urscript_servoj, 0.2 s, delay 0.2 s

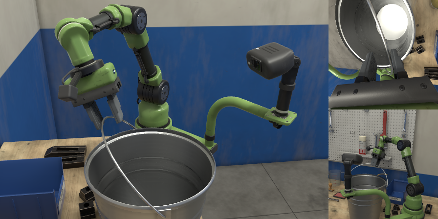R joints -10 21 73 -12 107 -64, 297 120 352, -10 36 -93, 60 -72 -35, 32. Camera 700 564 683, -71 -53 -46, -61 80 2
servoj([-0.1736, 0.3726, 1.2738, -0.2088, 1.8673, -1.1147])
rq_move(168)

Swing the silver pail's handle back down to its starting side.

servoj([-0.5939, 0.1606, 1.3764, -0.4615, 1.7040, -0.7157])
rq_move(228)
